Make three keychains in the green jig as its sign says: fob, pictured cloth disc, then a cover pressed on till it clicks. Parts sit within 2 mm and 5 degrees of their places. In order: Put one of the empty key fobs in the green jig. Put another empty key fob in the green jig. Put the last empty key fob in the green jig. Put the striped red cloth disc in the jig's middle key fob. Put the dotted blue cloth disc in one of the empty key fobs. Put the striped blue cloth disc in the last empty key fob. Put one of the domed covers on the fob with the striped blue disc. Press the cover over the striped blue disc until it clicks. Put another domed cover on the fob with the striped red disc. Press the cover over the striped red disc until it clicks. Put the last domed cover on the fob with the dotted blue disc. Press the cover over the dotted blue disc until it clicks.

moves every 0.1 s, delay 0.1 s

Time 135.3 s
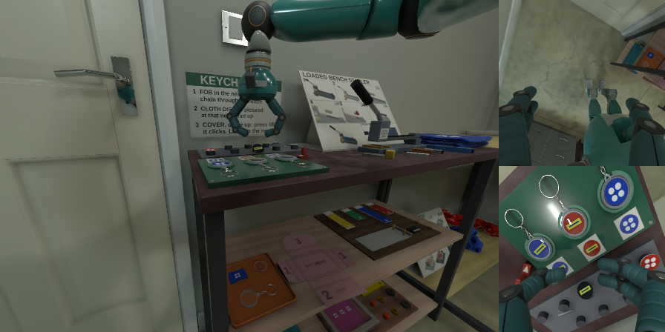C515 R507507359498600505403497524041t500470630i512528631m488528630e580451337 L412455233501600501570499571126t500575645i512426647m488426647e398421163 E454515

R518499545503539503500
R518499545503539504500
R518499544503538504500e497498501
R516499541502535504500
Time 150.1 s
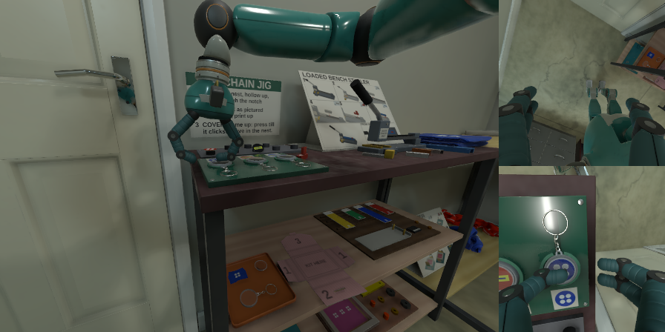C515 R480518332487599497408487463038t500473627i512528631m488528631e561460345 L412455233501600501570499571126t500575645i512426647m488426647e398421164 E454515

Rt500490509
Rt500490509
R501513500t500489509
R501513500t500486509i500503500m500503500
R501510500t500485509
R501507500t500484508
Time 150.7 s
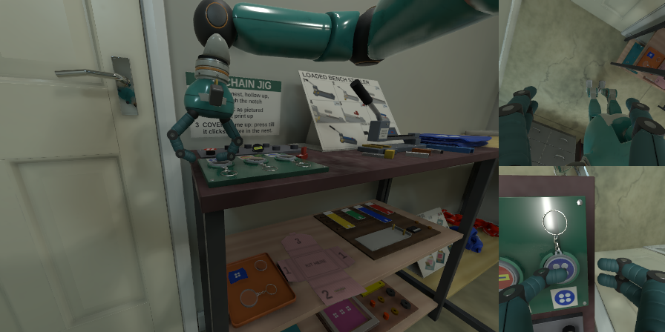C515 R480517332487599497408487463039t500472628i512529631m488529631e561460345 L412455233501600501570499571126t500575645i512426647m488426647e398421164 E454515

R501503500t500484507
R502500500499500500500
R502493500501500497500
R503486501502500493500t500492502
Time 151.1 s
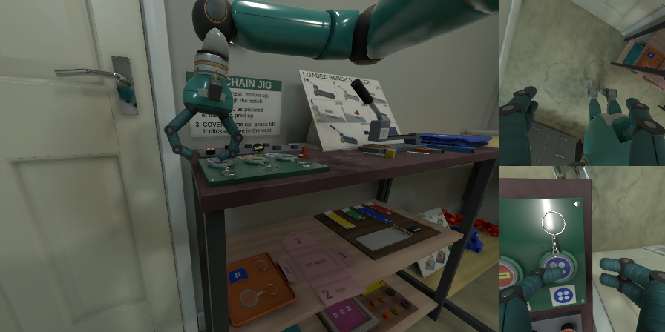C515 R480516331488599496408487463049t500464633i512531631m488531631e561460345 L412455233501600500570499571126t500575645i512426647m488426647e398421164 E454515

R510477503503500492500t500501498
R520470506503500493500t500509495e506483497
R531469509502500496500t500510494e523480492
R537471510t500507496e534481488
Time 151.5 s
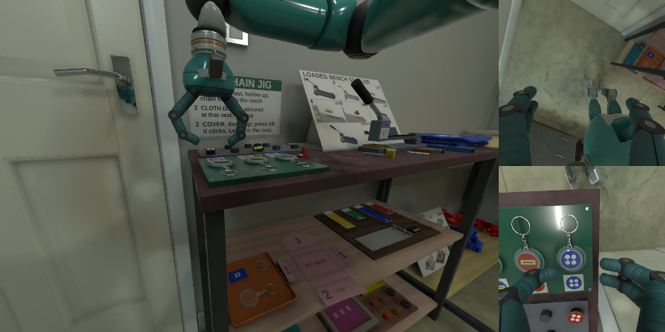C515 R485507332498600501407498463053t500460634i512531631m488531631e559456344 L412455233501600500570499571126t500575645i512426647m488426647e398421163 E454515

R537475510t500504498e536484486
R532476510
R526480508
R520487506
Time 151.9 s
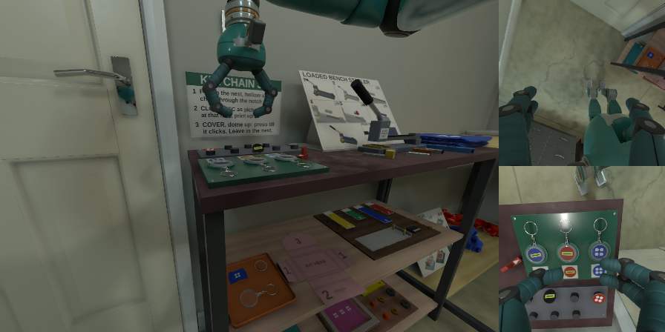C515 R500495337499600501407499463046t500468630i512531631m488531631e574449338 L412455233501600501570499571126t500575645i512426647m488426647e398421163 E454515

R514491504
R508495503
R503498501
hold
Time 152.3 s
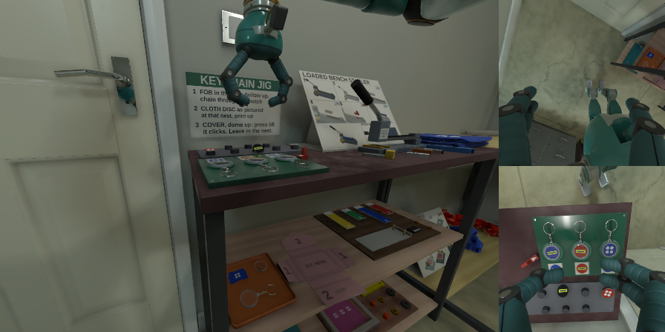C515 R506491338499600501407499462046t500468630i512531631m488531631e580446335 L412455233501600501570499571126t500575645i512426647m488426647e398421163 E454515

R500500500
hold
hold
hold
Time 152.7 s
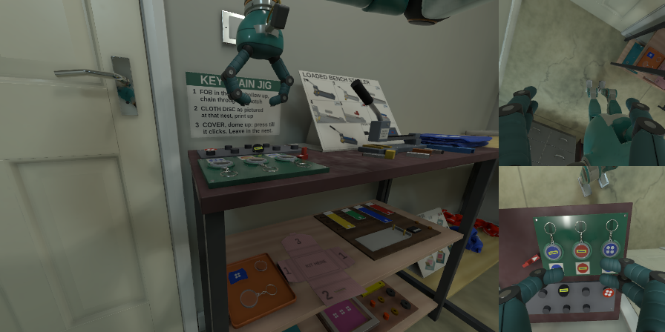C515 R507491338499600501407499463046t500468630i512531631m488531631e580446335 L412455233501600500570499571126t500575645i512426647m488426647e398421163 E454515

hold
hold
hold
hold
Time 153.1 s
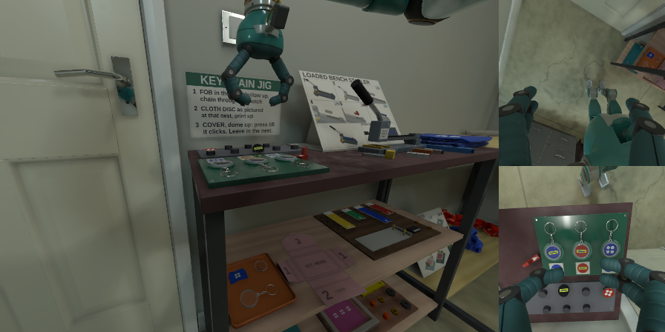C515 R507491338499600501407499463046t500468630i512531631m488531631e580446335 L412455233501600500570499571126t500575645i512426647m488426647e398421163 E454515

done
